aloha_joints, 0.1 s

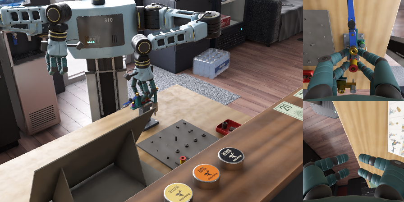R joints 117 41 -96 108 -75 104 -130, 429 -172 1120, 5 -20 -98, 96 26 0, 18, tips 19 -17 109, 19 17 109, -19 17 109, -19 -17 109. L joints 94 54 -98 133 -92 84 -68, 344 149 957, 0 0 -100, -83 -55 0, 15, tips 19 15 131, 19 -16 131, -19 -16 131, -19 15 131. Torso joints 712. Base. Camera 1593 21 1639, -86 11 -49, 14 99 -3
[1.633, 0.940, -1.716, 2.316, -1.611, 1.474, -1.181, 0.13, 0.019, 0.015, 0.131, 0.019, -0.016, 0.131, -0.019, -0.016, 0.131, -0.019, 0.015, 0.131, 2.035, 0.722, -1.670, 1.891, -1.310, 1.823, -2.261, 0.16, 0.019, -0.017, 0.109, 0.019, 0.017, 0.109, -0.019, 0.017, 0.109, -0.019, -0.017, 0.109, 0.712, 0.000, 0.000, 0.000]

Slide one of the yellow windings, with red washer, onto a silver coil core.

[1.618, 0.940, -1.727, 2.314, -1.634, 1.462, -1.180, 0.23, 0.019, 0.021, 0.131, 0.019, -0.022, 0.131, -0.019, -0.015, 0.129, -0.019, 0.016, 0.129, 2.035, 0.722, -1.670, 1.891, -1.310, 1.823, -2.262, 0.16, 0.019, -0.017, 0.109, 0.019, 0.017, 0.109, -0.019, 0.018, 0.109, -0.019, -0.017, 0.109, 0.712, 0.000, 0.000, 0.000]
